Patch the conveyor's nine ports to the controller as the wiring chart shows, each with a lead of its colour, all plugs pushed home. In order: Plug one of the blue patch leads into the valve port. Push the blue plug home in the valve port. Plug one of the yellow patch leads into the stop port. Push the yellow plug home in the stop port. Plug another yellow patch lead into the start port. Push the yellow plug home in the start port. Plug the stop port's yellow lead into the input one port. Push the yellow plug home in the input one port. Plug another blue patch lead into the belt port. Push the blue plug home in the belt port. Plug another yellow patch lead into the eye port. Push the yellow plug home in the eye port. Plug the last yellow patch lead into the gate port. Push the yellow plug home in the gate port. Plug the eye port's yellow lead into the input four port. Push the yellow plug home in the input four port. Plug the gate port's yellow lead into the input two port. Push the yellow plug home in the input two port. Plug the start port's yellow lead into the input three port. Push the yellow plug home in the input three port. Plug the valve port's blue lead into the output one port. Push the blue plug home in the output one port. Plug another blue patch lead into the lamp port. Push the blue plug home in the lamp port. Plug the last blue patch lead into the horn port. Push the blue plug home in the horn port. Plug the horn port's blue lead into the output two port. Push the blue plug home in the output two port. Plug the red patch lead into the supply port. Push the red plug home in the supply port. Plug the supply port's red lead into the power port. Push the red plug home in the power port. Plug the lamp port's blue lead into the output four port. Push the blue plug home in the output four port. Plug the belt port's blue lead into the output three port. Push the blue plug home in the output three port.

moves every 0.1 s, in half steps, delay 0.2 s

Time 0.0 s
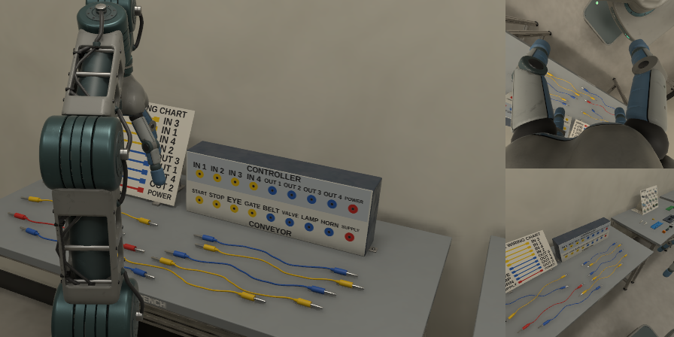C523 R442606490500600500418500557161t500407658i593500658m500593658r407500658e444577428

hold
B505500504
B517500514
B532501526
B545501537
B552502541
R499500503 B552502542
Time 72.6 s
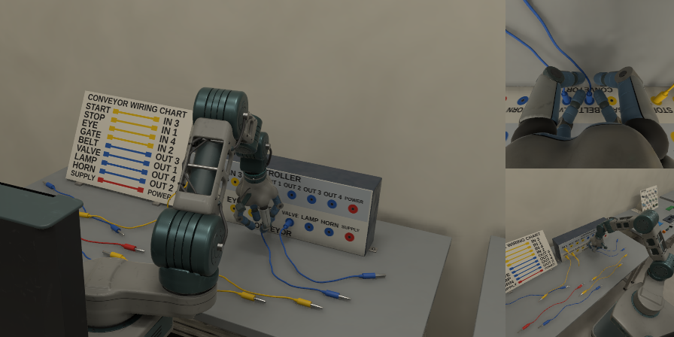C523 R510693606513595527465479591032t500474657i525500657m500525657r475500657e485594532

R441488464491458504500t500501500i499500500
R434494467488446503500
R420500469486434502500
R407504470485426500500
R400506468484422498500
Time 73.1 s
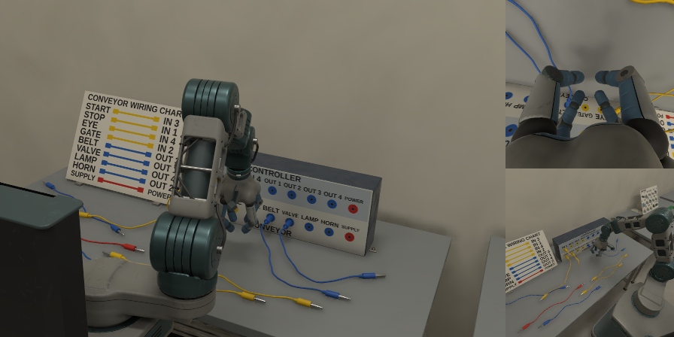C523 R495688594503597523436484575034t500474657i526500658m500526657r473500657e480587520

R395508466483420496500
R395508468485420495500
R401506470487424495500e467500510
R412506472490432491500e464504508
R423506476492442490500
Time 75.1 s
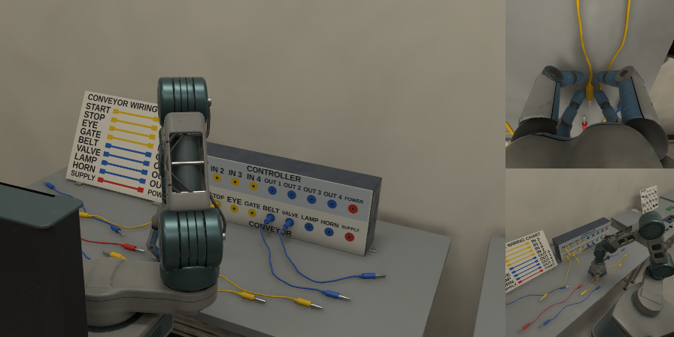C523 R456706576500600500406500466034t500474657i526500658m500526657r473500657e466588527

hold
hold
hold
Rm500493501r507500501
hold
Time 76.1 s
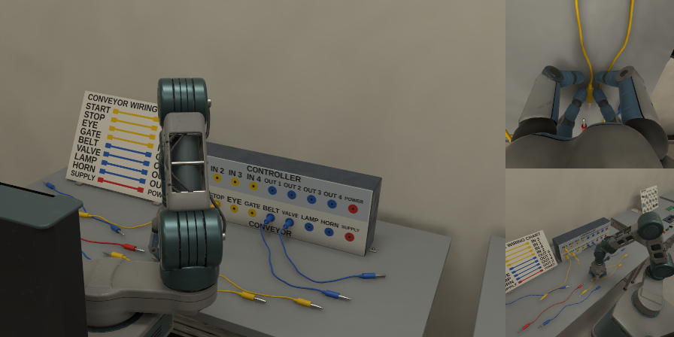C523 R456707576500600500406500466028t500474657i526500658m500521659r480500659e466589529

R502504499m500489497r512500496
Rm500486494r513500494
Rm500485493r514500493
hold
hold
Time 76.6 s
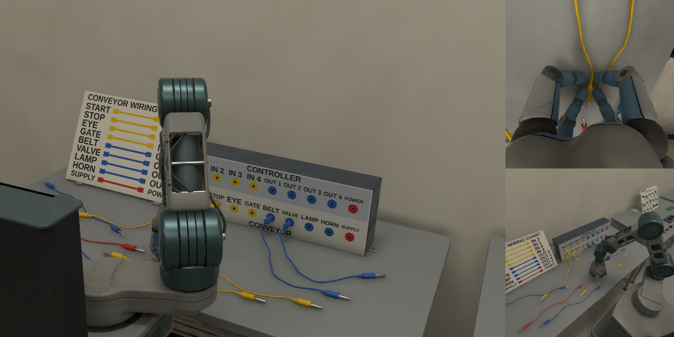C523 R456707576499600500406499466027t500474657i526500658m500519660r483500659e466589528

hold
R502498499
R502492499
R502478499
R500466500
R500454500
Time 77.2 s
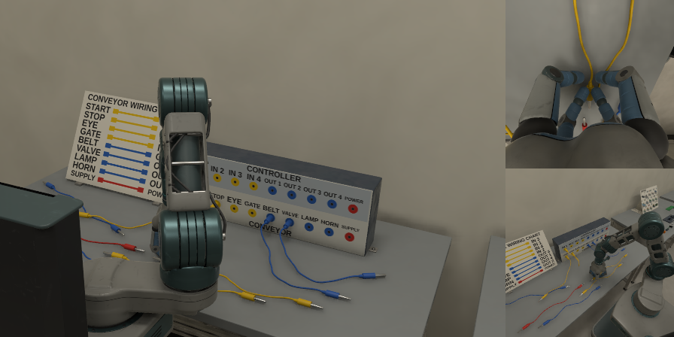C523 R457706576500600500406500466024t500474657i526500658m500516658r485500658e466588528

R500452500
R500468500
hold
hold
hold
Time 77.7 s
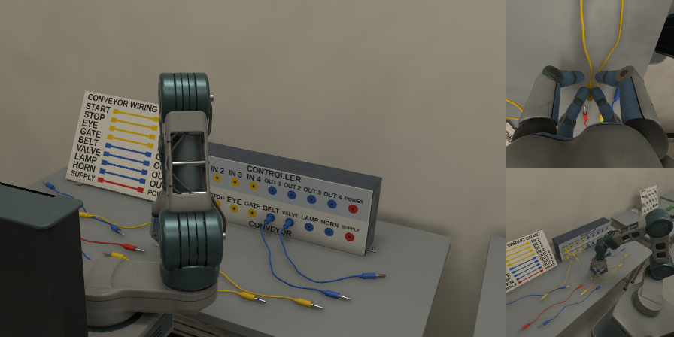C523 R457696576500600500406500466024t500474657i526500658m500516658r485500658e467584522

R475482513m500500499r499500500
R451466523m500500499
R460474519t500499500i501500500m500501500
R485492506t500498500i502500500m500512500r489500500
Rt500501500i501500500m500511500r489500500
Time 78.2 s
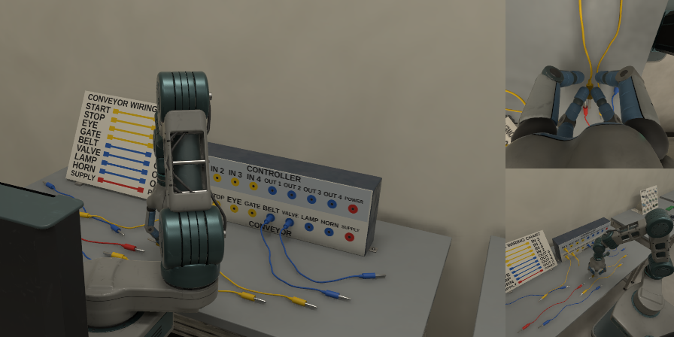C523 R452692579500600500406500466023t500474657i526500658m500516658r485500658e466584523

Rt500501500i499500500m500508500
Ri499500500
hold
R504516500
R512544497e497518514
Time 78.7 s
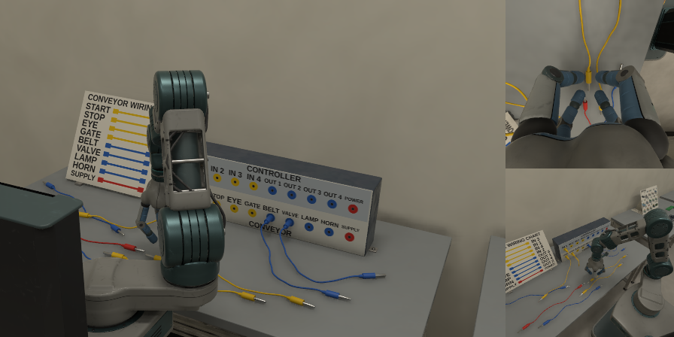C523 R450691579500600500406500466034t500474657i527500658m500527658r474500658e465584523

R516562496500502500500
R512560497
R506550500
R502538499
R501524497
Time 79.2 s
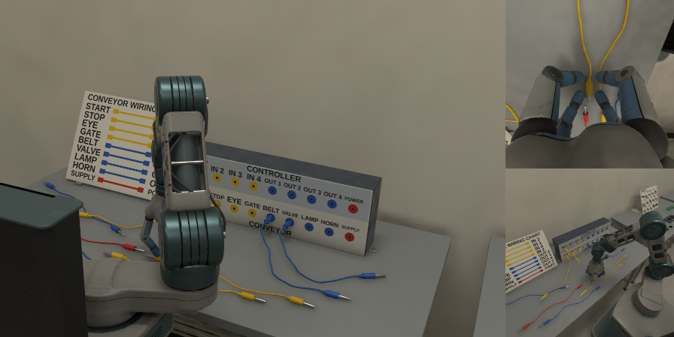C523 R452702579500600500406500467034t500474657i527500658m500527658r474500658e465588528

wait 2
Rm500499500
hold
Rm500493501r507500501
hold
Rm500492500r507500500
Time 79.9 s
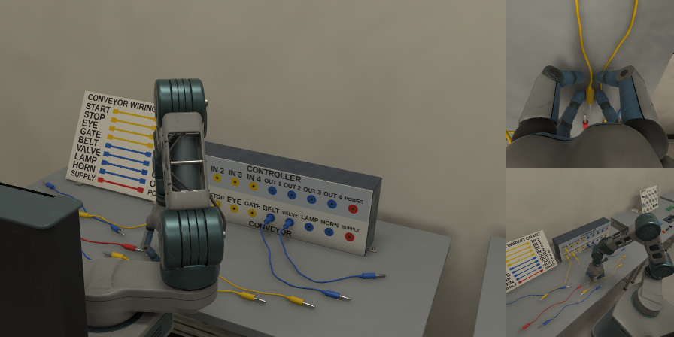C523 R453707579500600500406500467034t500474657i526500657m500527658r474500658e464590531

Rm500491498r506500499
hold
Rm500489497r504500499
Rm500489497r506500498
Rr507500498
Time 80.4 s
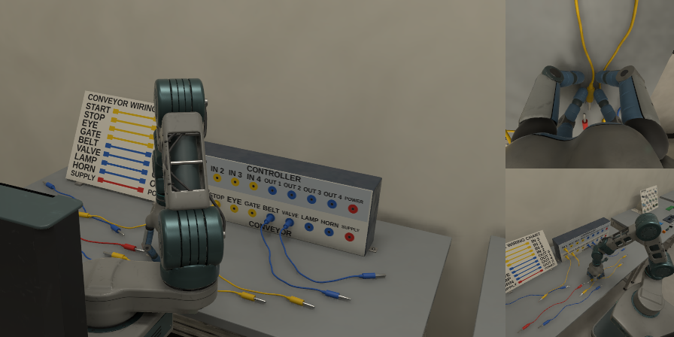C523 R452707579499600500406499467031t500474657i527500658m500523659r482500658e464590531

Rr508500497
hold
hold
hold
Rt500499500m500505497r486500500
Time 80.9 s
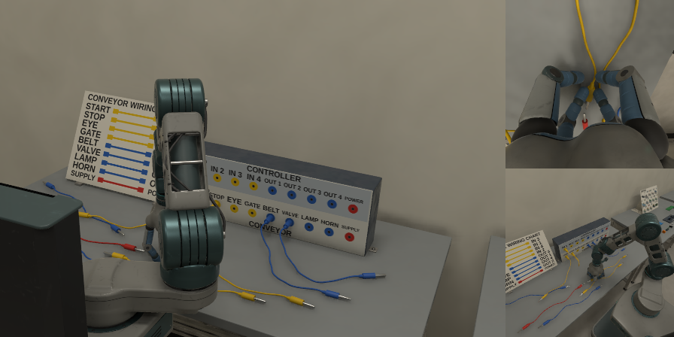C523 R452707579499600500406499467030t500474657i527500658m500522660r485500658e464590531

Rm500506497r483500499
Rm500507497r483500499
Ri501500500r494500500
Rm500501500r502500500
R501502502i502500501m500499501
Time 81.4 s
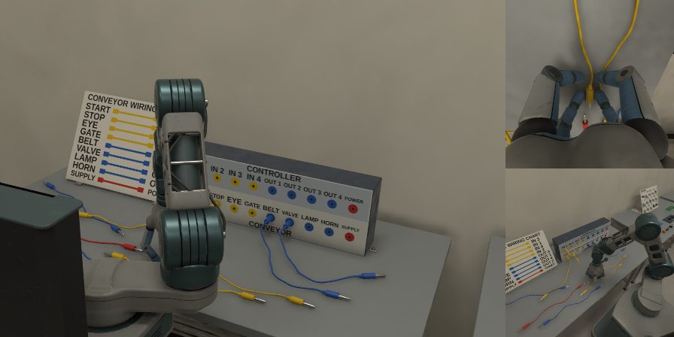C523 R452707579500600500406499467036t500473657i526500657m500527657r471500657e464590531

R501496502m500498501r503500500
R501486502i502500501m500498501
R502482499
hold
Ri499500500
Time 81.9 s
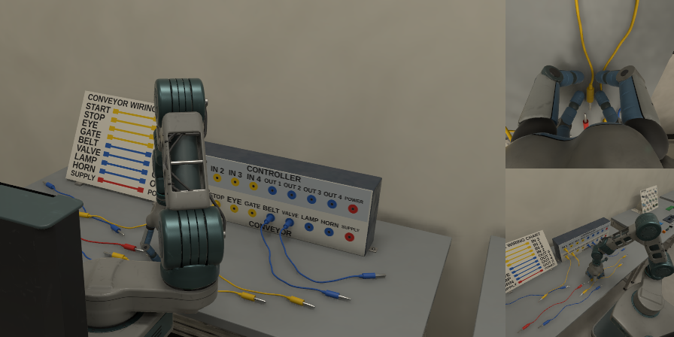C523 R453706579500600500406500467036t500473657i527500658m500527657r472500657e464589530

hold
hold
R490464502t500501500r501500500
R474432505500498500500
R438432509500496500500
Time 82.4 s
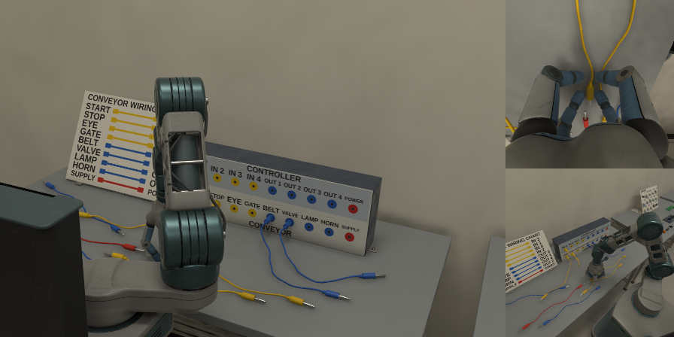C523 R453704579500600500406500467035t500473657i527500658m500527658r473500657e465589529

R407452515500494500500
R389474519498494501500
R390490516498494501500e455514532
R402500515500494500500e454520530
R420502512
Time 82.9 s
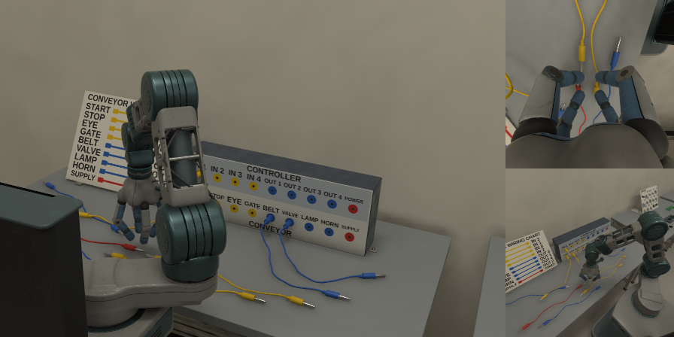C523 R432691582500600500407500464034t500474657i527500658m500527658r473500657e460585528

R453502507
hold
hold
hold
hold
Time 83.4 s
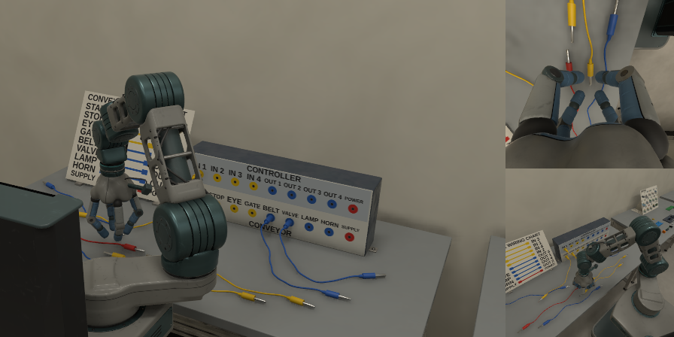C523 R418691584500600500408500462034t500474657i527500658m500527658r473500657e452588533

hold
R518528492
R534554483
R536562483
R525554487500498500500
R513544495
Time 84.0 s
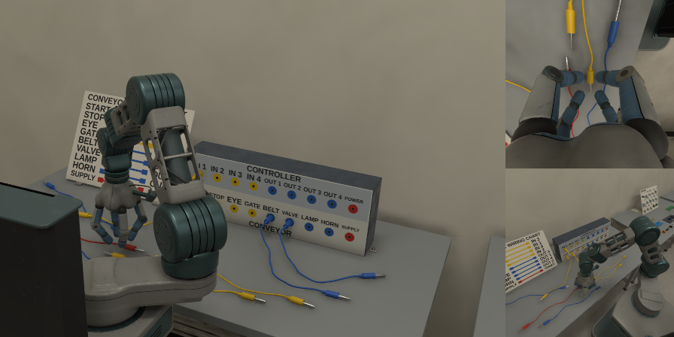C523 R422697583500600500408500462034t500474657i527500658m500527658r473500657e453589533

R506534498
R502518499
hold
hold
Rm500493501r507500501
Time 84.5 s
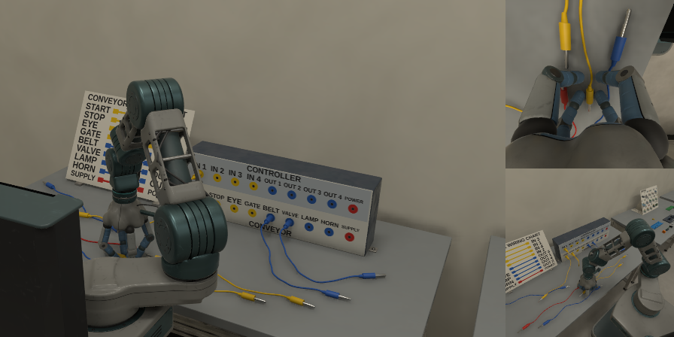C523 R425708581500600500408500461034t500474657i527500658m500527658r473500657e452592536

hold
Rm500493500r507500501
Rm500492499r508500499
Rm500490498r508500499
Rm500489497r509500498
R500502500m500487495r511500497
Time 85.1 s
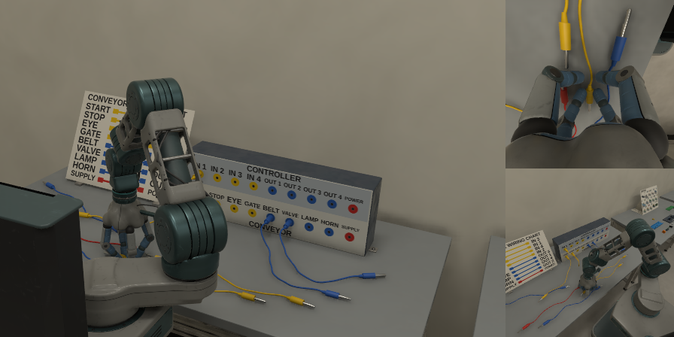C523 R425707581500600500408500461028t500474657i527500658m500521659r480500659e452592536

Rm500485493r514500494
Rr515500493
hold
hold
hold
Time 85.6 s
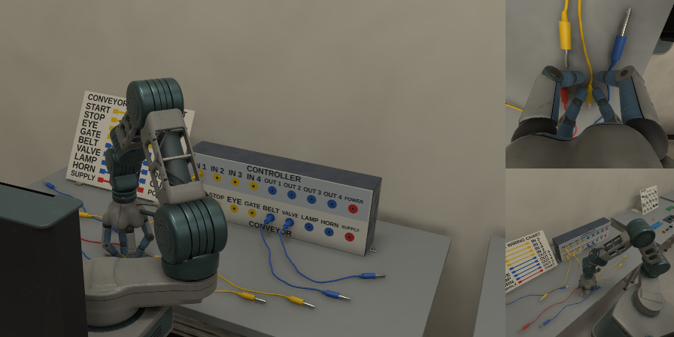C523 R425707581500600500408500461027t500474657i527500658m500519660r481500660e452592536

R502496499
R502490499
R500476500
R500464500
R500454500
R500452500
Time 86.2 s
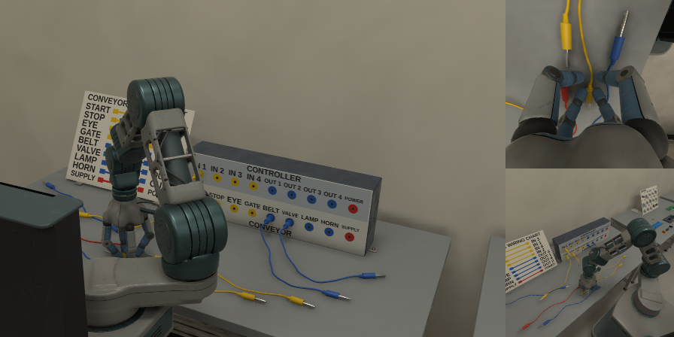C523 R425705581500600500408500461027t500474657i527500658m500519660r481500660e452591535

R500468500
hold
hold
hold
R527480513
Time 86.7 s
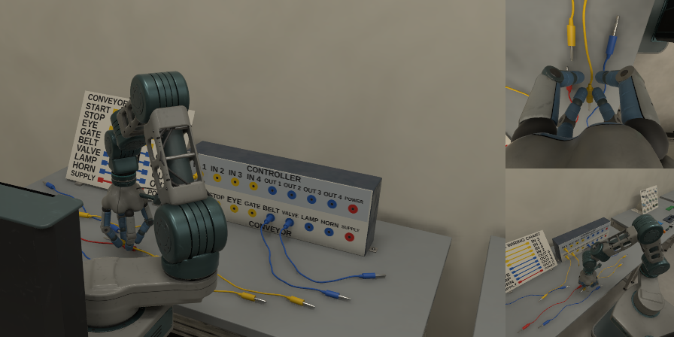C523 R425696581500600500408500461027t500474657i527500658m500519660r481500660e455587531

R556464524500502500500
R568466523498514501500
R567480515498526501500
R570492505500540500500
R575496497499550498500e527502476
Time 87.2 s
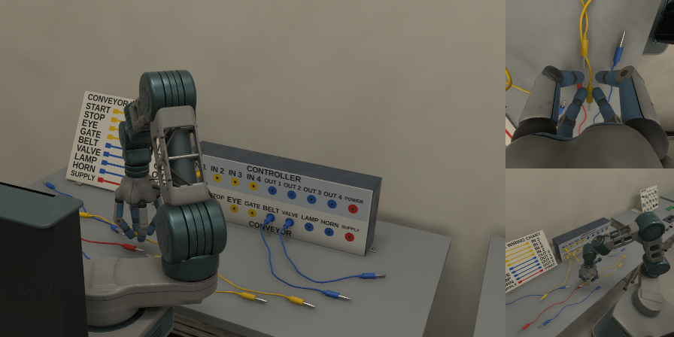C523 R436690585499600499406499467027t500474657i527500658m500519660r481500660e461586529

R583496485499562498500
R587498481499570498500
R588498504502574499500
R584498534500576500500
R570500564499576498500
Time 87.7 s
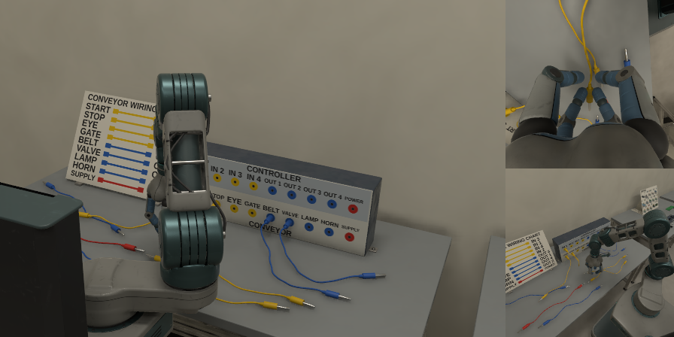C523 R458689583500600499402500520027t500474657i527500658m500519660r481500660e469585523

R556502581499574498500
R545504585500572500500
R539504581502566499500
R534508570502558499500
R527510560502548499500e510530550
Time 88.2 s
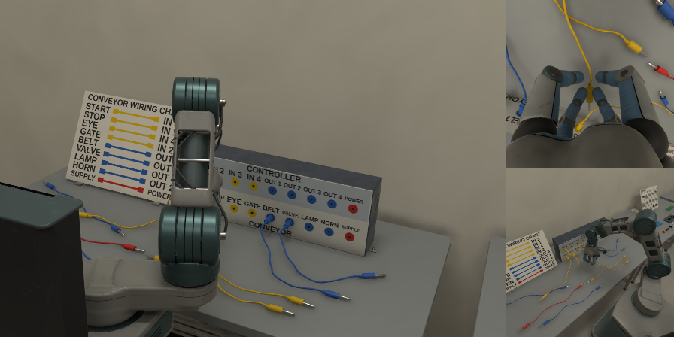C523 R473689599500600499432500573027t500474657i527500658m500519660r481500660e473590536

R525514555502534499500e510534544
R524518553502520499500
R523522549
R517520541
R510512524
